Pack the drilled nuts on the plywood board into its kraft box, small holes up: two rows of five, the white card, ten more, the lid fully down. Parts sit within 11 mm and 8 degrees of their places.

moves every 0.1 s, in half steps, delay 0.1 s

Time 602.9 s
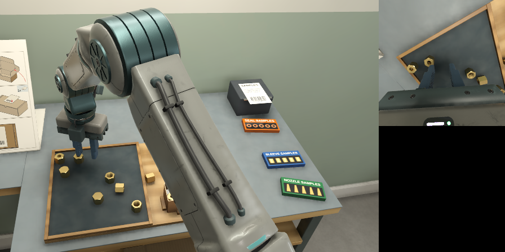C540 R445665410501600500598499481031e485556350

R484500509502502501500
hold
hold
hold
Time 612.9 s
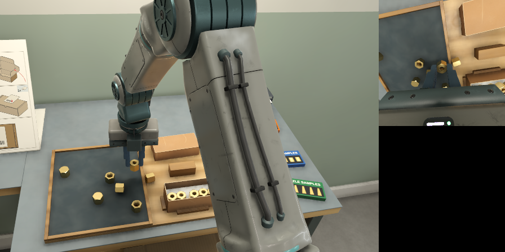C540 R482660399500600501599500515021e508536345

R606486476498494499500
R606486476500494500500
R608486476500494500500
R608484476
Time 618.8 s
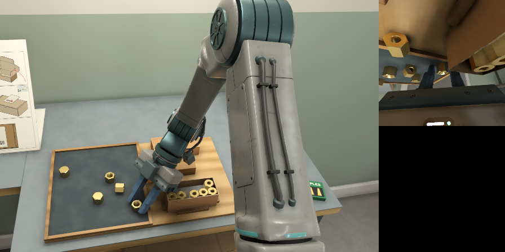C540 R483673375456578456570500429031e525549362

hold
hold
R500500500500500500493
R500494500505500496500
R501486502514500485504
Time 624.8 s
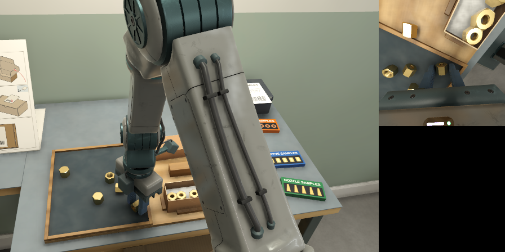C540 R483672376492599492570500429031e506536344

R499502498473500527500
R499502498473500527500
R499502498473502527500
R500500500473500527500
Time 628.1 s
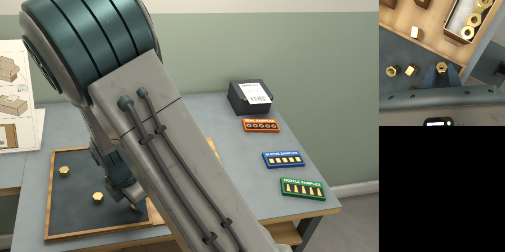C540 R483670376520596520570500429024e477537320

R500500500527500473500
R502500501527500473500
R501500502527500473500
R501500502527500473500
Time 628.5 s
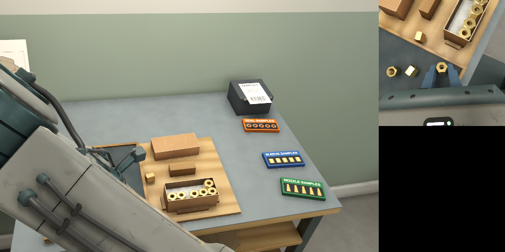C540 R483670377539583539571500429024e454554296

R501502502527500473500
R502508499523500474500
R500514500521500479500
R502512501513500488500
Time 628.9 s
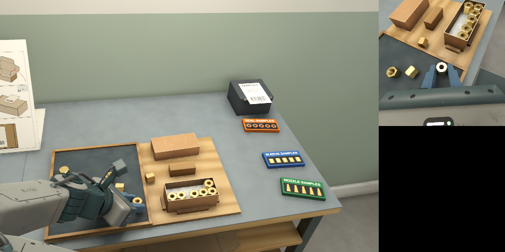C540 R483670377552568552571500429024e446570282

hold
hold
R500500500
R500500500500500500510
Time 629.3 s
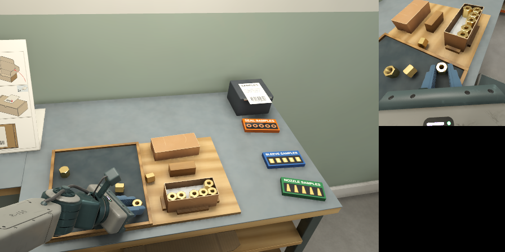C540 R483672377555562556571500429024e443578278

R500500500500500500507
hold
R499500498492494509500
R499500498482486516500
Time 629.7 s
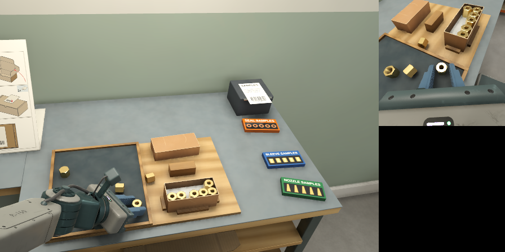C540 R483672377555562555571500429031e443578278

R502498499477482520500
R502498501475482520500
R500498500475482520500
R500498500474482518500
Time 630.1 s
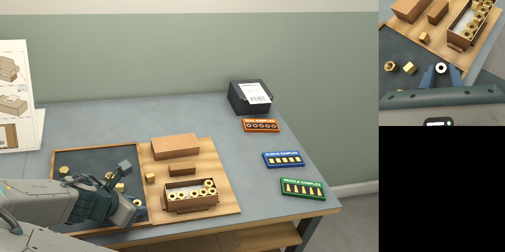C540 R483672377541576551578500438031e450561289

R499498498474482518500
R499498498474482518500
R500498500472482517500
R500498500471482515500
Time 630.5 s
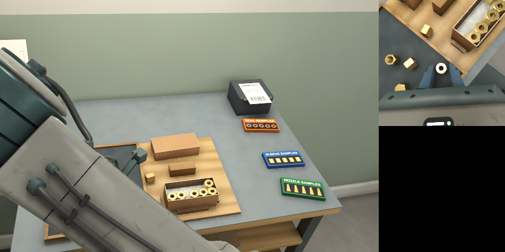C540 R483672376522590538586500450031e469541312

R500498500471482515500
R499498498471482513500
R500496500471482513500
R500496500471484513500
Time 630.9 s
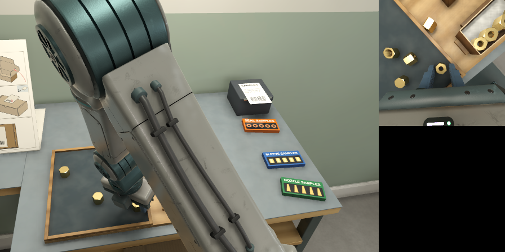C540 R483671376510597523592499460031e485535326

R500498500470484511500
R498498499473484508500
R498500499483490505500
hold
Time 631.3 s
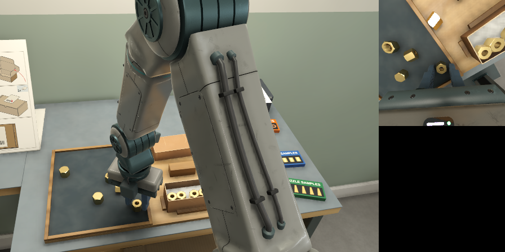C540 R483671376501600504596500471031e503533339

hold
hold
hold
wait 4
R499500498500500500485
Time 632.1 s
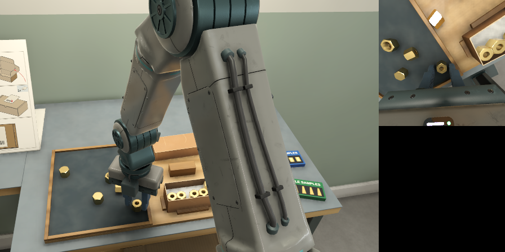C540 R483671376500600501596500473031e505534341

hold
hold
R500500500500500500492
R501488502
R502468501
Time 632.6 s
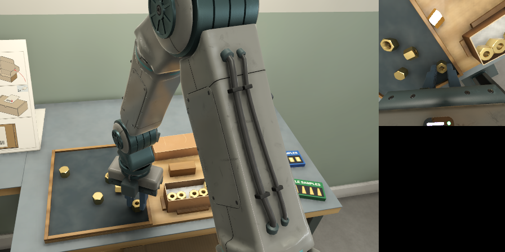C540 R483671376500600501596500473021e505534341

R514450504500494500500
R535440510500486500500
R556450520500478500500
R575470525498472501500e567484501
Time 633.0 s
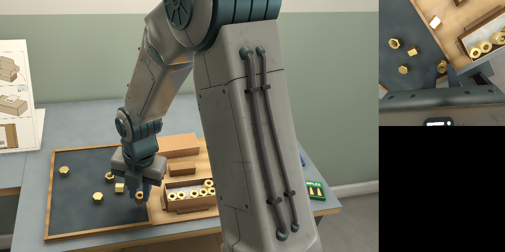C540 R486662377500600501597500477021e511529336

R583490527498468501500e566494511
R586496528500468500500e560498513
R583496527500468500500
R582496527500468500500
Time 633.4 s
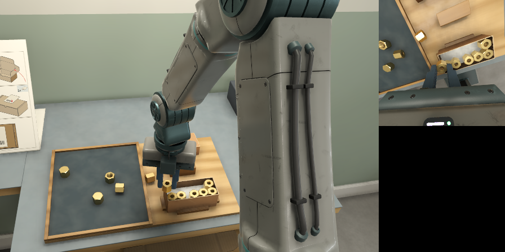C540 R505658383500600500600500502021e527526338

R574498524500472500500
R558498518501478498500
R535498512501486498500
hold
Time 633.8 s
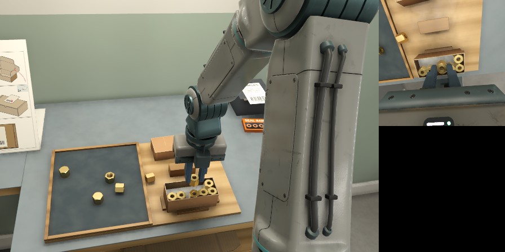C540 R517657387500600500598500519021e534527338

hold
R500500500500500500500
hold
hold
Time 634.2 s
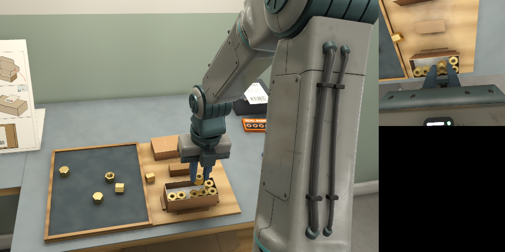C540 R519657388501600500598499522021e535527339

R500508500
R499518498
R502524499
R504522501
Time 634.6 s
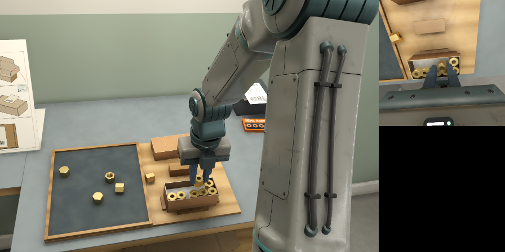C540 R519660388501600500598499522021e535528340

R507518504
R508514506
R507508504
hold
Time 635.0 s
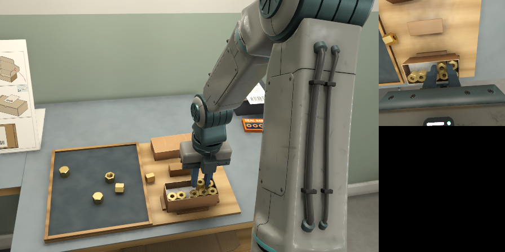C540 R521664388500600500598499521021e535530343

hold
hold
R500500500500498500510
hold
hold
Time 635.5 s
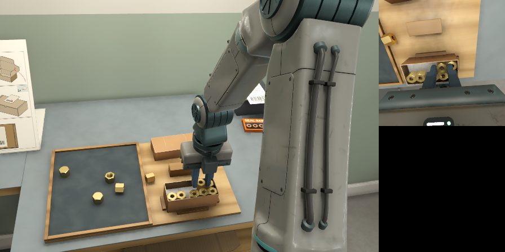C540 R521664388501600500597499522031e535530343

hold
R496490499498504501500
R491470498496508501500
R485464500494516500500
R475476499489524499500
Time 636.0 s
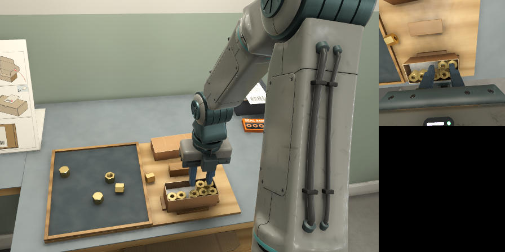C540 R520661388500600499598500520031e535529342

R466492500485532498500
R465500500483534499500
R465502500484534501500
R465504500484534501500
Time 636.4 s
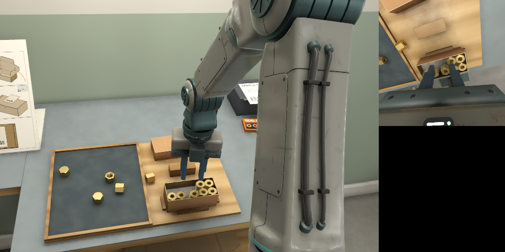C540 R514658388500599490600500499031e532530343

R466502500484534503500
R466502500484534503500
R466502500485534505500
R465502500485536507500
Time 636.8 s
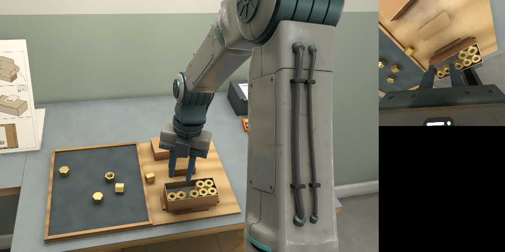C540 R506659388494597478596499471031e529534348

R465502500487536506500
R466502500487534506500
R465502500486534508500
R465502500486534510500
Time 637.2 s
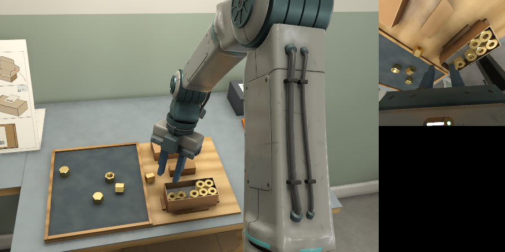C540 R500659388485595472587499451031e529537351

R466502500488534510500
R465502500488534510500
R465502500489534512500
R465502500490534514500e524510509
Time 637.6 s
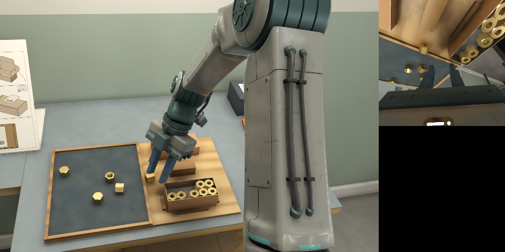C540 R492660388471591469572499431031e530539353

R466502500491534513500
R466502500491534513500
R465502500491534513500
R465502500492534515500
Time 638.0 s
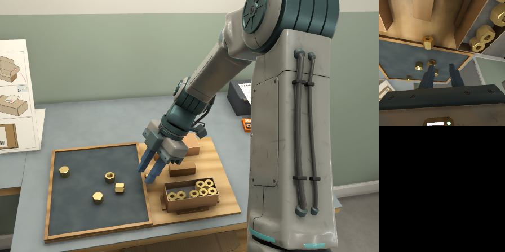C540 R485660389456585472553500415031e534541355

R466502500495536516500
R466502498495536516500
R464504498496534516500
R465508500496534516500
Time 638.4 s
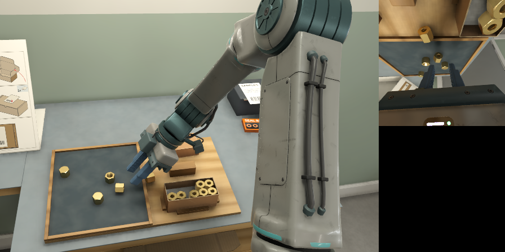C540 R478661388441578481530500405031e539542356

R469518501498530513500
R477532501499524511500
R485532500500516508500
R494518500499508504500
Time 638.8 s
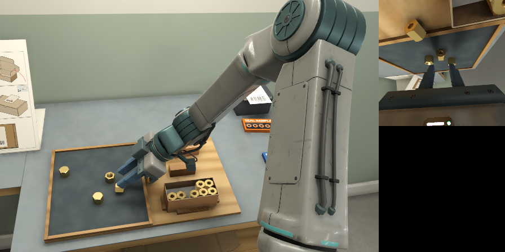C540 R471665388431572494509500400031e547548360

hold
hold
hold
R500512500500500500504
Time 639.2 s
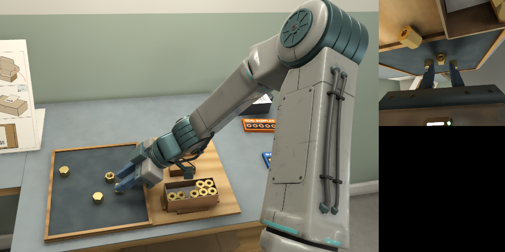C540 R470667388430571496506500400031e550551362

R500524500
R501528502
R501524502
R500514500
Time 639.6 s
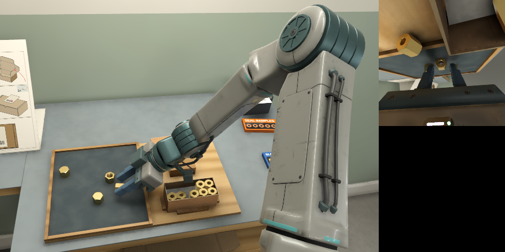C540 R470671388430571496506500400035e551555364

hold
hold
hold
hold
R500500500500500500485
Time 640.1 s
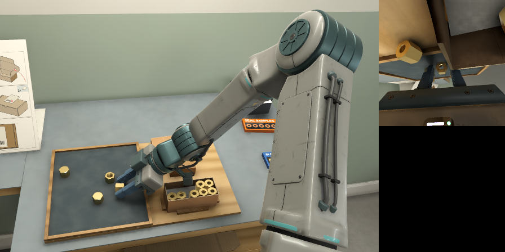C540 R470673388430571496506500400035e552557365

hold
hold
R500500500500500500493
R500492500501498498500
R500482500502496491504
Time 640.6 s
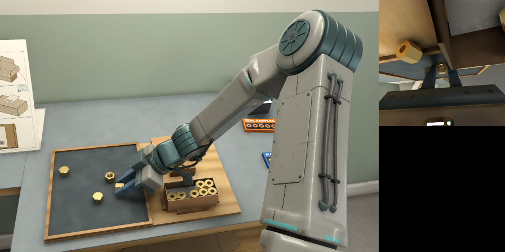C540 R470673388430571496506500400024e551556365

R501480498501494483500
R501490498502492472500
R501498498503490468500
R501500498504490465500
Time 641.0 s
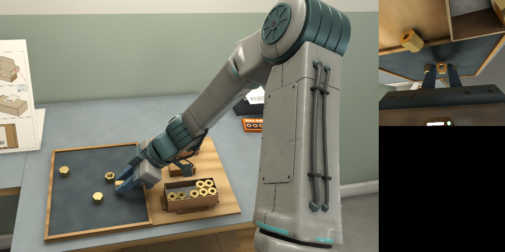C540 R471670388438578494510500400024e540548361

R504500499506488465500
R504498499506488465500
R504500499506490465500
R504500499508490464500
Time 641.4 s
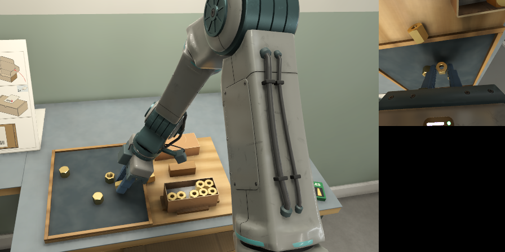C540 R471670388460591493518500402024e519541353

R504500499508488464500
R501500498510488464500
R503500497510490465500
R504500499510490465500
